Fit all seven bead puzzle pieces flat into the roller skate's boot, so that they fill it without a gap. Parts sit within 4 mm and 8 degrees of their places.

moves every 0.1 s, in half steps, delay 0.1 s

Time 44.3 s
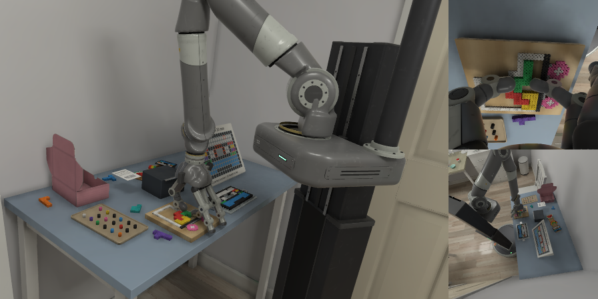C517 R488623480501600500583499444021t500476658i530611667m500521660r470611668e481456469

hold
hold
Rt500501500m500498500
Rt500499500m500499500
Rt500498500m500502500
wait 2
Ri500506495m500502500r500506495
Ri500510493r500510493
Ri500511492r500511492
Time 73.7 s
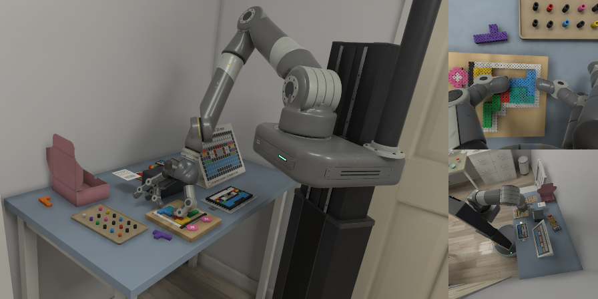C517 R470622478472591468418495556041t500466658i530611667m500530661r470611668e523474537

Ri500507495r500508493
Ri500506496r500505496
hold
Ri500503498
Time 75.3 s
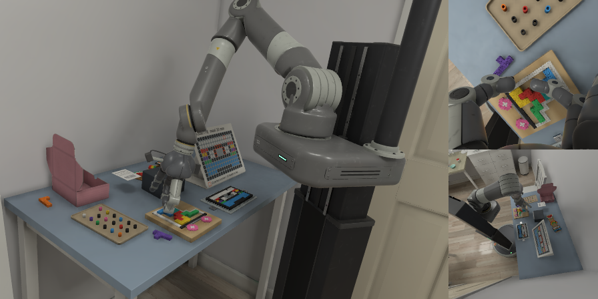C517 R471613466483597486478510597024t500474657i530623659m500522659r470619662e513467528

R496492480506574483500t500505500e454490458
R496494482506574483500t500502500i500502498m500499500r500506495e454490454
R496498482507574487500t500502499i500499500m500498499r500503497e453490450
R494502480509574489500t500499500i500503498m500499500r500505495e451494448
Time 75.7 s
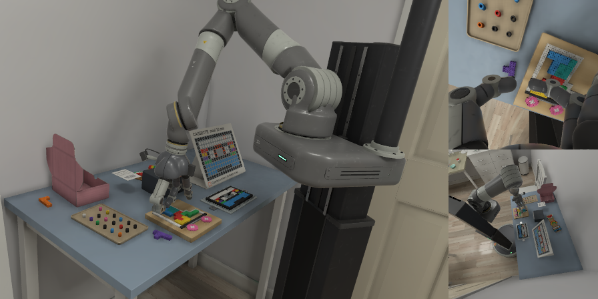C517 R471612461492600497535506593017t500478658i530622659m500518660r470619662e503465519

R496506478509574491500t500501499i500501499m500497499r500501499e451498448
R496508478509574493500t500502500i500505495m500500501r500503497e453500446
R498510478512574495500i500503497m500498499r500500501e455502444
R496512478512574497500i500505496m500502501r500501499e457504444
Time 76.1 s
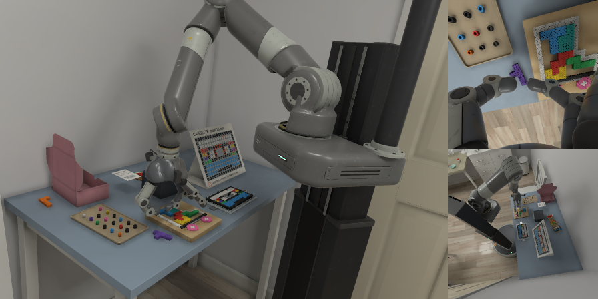C517 R470613457500600506581497559015t500478657i530620661m500516659r470623658e493464507

R498514478512574497500i500503497r500501499e458504442
R498516480514574499500i500505496e460506441
R496516482514572503500r500501499e464508441
R499518484514564503500e469508447
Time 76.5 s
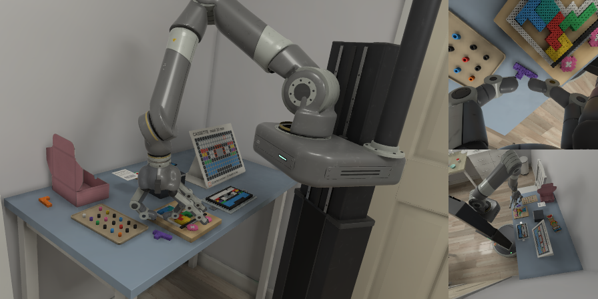C517 R470616453507599513600492505015t500480658i530623659m500518660r470624657e484465495

R499520488512552503500e474514454
R499520492508536501500
R500518496506520501500
R500514498
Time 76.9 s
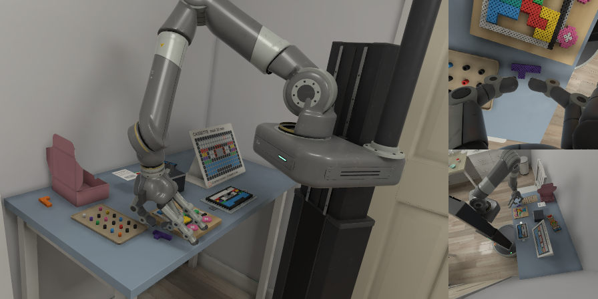C517 R470620450512598518593495464015t500480658i530625657m500518660r470624657e478468485

R502508498500502500500
hold
hold
hold
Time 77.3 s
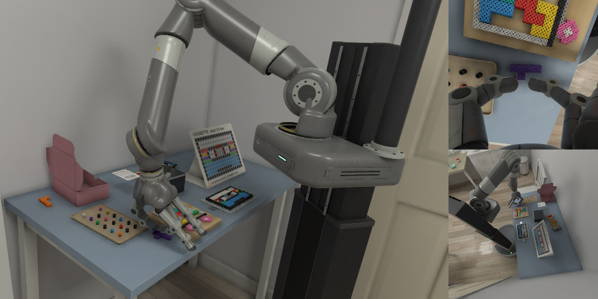C517 R470622450512597519592496460015t500480658i530625657m500518660r470624657e476469484

R498508500
R498518502
R500522502
R500518500
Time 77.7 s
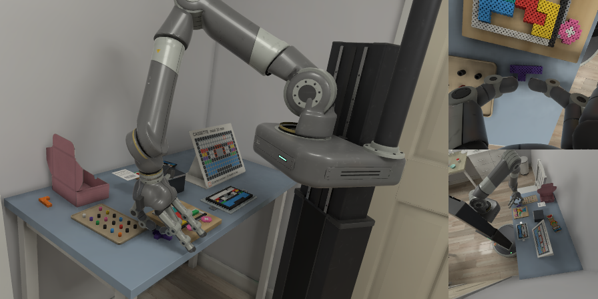C517 R469625450513597519592496460015t500480658i530625657m500518660r470624657e475472483

R500512500
R500508500
hold
hold
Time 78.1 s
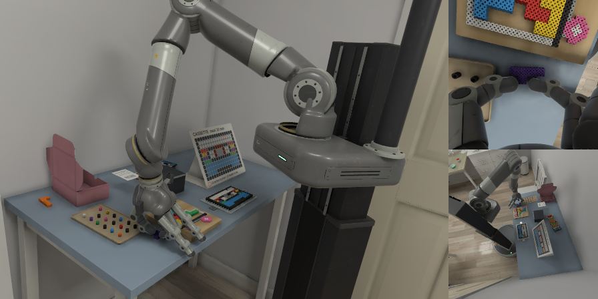C517 R469627450512597519592496460015t500480658i530625657m500518660r470624657e474473483

hold
Rt500505500m500495500
hold
Rm500495500
Rt500504500m500495500
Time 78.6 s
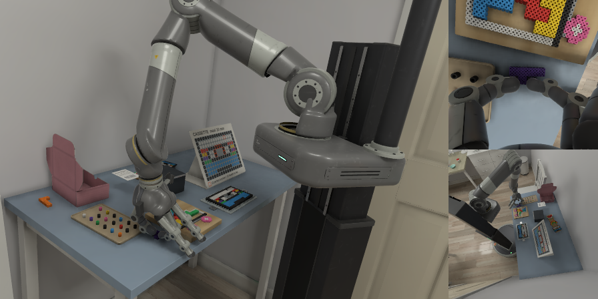C517 R470627450512597519592496460008t500483658i530625657m500514660r470624657e474473483

Rt500499500m500499499
Rt500500499i500496503m500496498r500496503
Ri500494505r500494505
Rt500502499i500493506m500496498r500494505
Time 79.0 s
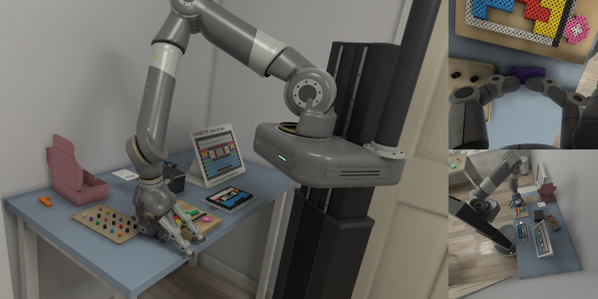C517 R470627450512597519592496460007t500483658i530623659m500513660r470623658e474473483

Ri500492506r500495504
Ri500492506r500494504
Rr500494505
R500494500i500496503
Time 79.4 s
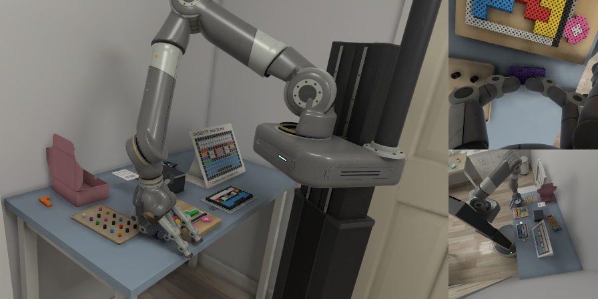C517 R470627450512597519592496460007t500483658i530614665m500513660r470616664e474473483

R500484500r500496503
R500474502498490498500e513482515
R500464504496474496500e521478526
R503462506491458495500e527474534
